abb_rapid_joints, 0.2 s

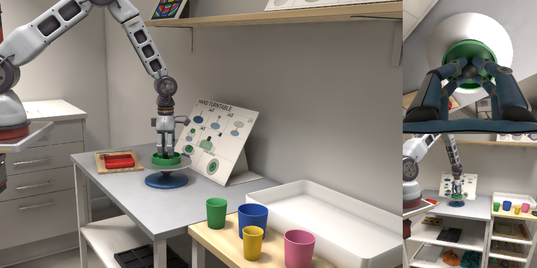R joints -12 46 106 -1 27 108, 722 110 109, 0 0 -100, -10 -100 0, 7, tips 19 -12 146, 18 12 146, -18 10 146, -18 -12 146. Torso joints 551. Base. Camera 779 -1285 523, 5 97 -24, 100 -5 1
MoveAbsJ [-11.9,46.2,106.4,-0.6,27.4,108.0], vmax, fine, tool0;
g_MoveTo 7.2;
Set_thumb [18.8,-11.7,145.9];
Set_index [18.4,11.5,146.2];
Set_middle [-18.4,10.5,146.3];
Set_ring [-18.4,-11.9,145.9];
Set_torso [551.2];
Set_base [0.0,0.0,0.0];

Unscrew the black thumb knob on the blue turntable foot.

MoveAbsJ [-11.9,46.2,106.5,-0.5,27.2,76.3], vmax, fine, tool0;
g_MoveTo 0.0;
Set_thumb [18.6,-9.6,145.4];
Set_index [18.4,5.9,144.2];
Set_middle [-18.4,4.5,144.3];
Set_ring [-18.4,-6.5,144.0];
Set_base [0.0,0.1,0.0];
